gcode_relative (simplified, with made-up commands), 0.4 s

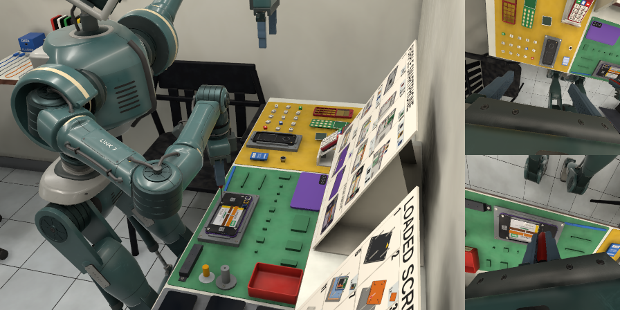R 331 -47 94, 0 1 -100, -46 89 1, 14. L 365 337 321, 0 0 -100, 0 -100 0, 110. Base. Camera 698 -992 759, -28 81 -51, 95 29 -7

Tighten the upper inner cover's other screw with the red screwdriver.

T1 G91 G1 X0.0 Y0.0 Z0.0 A-0.3 B0.2 C-47.9 S0.0
